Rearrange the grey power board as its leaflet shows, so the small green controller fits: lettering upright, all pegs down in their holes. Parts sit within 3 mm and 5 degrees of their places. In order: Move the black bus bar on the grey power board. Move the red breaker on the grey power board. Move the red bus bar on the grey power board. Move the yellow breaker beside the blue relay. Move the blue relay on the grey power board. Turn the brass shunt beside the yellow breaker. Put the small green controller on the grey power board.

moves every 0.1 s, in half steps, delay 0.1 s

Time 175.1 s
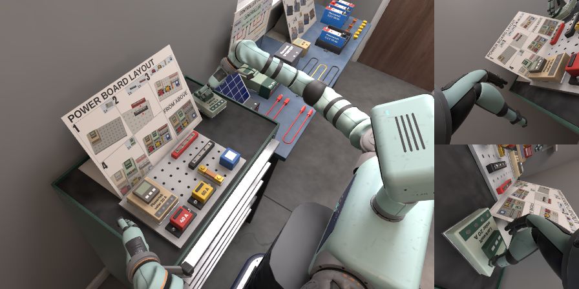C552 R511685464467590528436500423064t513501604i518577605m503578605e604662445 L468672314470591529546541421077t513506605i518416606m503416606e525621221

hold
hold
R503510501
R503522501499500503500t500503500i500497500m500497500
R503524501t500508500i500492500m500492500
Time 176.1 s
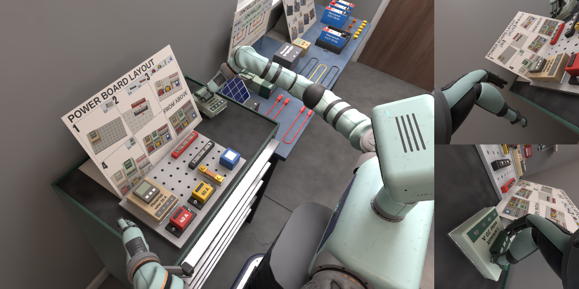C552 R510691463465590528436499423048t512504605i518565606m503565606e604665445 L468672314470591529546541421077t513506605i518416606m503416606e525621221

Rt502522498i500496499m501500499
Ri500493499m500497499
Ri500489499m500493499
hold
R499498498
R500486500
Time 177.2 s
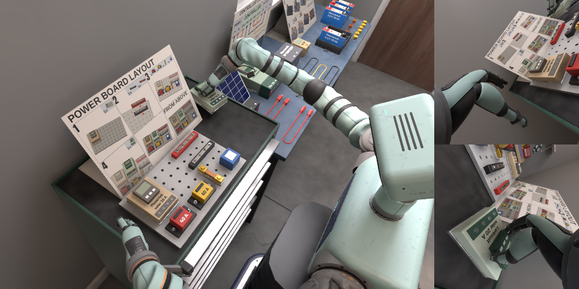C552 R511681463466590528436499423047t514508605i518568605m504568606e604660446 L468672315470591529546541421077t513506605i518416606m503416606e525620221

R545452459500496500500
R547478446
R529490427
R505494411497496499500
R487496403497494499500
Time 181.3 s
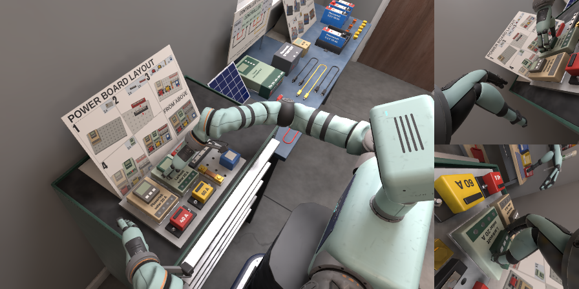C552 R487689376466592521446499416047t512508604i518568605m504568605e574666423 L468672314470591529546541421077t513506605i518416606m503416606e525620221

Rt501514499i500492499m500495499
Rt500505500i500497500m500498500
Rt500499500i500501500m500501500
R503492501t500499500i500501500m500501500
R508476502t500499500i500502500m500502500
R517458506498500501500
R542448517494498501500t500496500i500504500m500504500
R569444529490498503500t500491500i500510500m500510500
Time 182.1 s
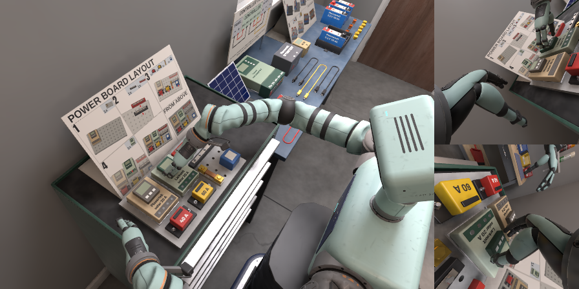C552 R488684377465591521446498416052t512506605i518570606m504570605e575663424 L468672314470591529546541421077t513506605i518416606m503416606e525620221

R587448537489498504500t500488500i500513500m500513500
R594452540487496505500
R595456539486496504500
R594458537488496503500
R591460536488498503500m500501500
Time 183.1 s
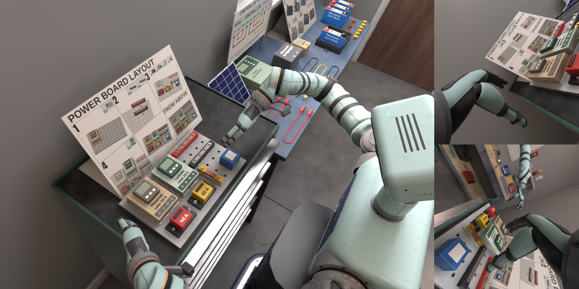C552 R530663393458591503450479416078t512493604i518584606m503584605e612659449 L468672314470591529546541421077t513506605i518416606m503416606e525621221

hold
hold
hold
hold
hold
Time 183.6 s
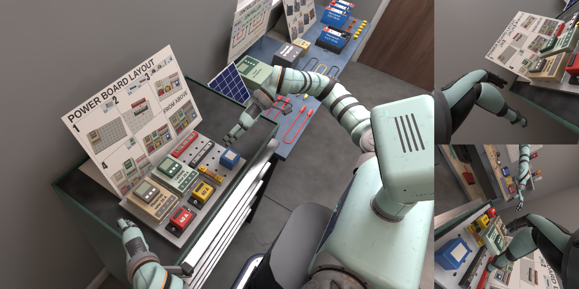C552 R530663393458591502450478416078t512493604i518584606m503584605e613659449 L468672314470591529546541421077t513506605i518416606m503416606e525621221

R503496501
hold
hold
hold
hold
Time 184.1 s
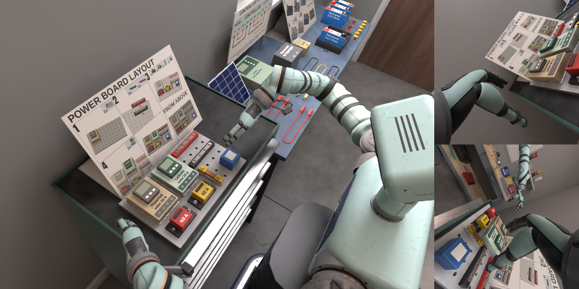C552 R530662393458591502450479416078t512493604i518584606m503584605e613659449 L468672314470591529546541421077t513506605i518416606m503416606e525621221

done
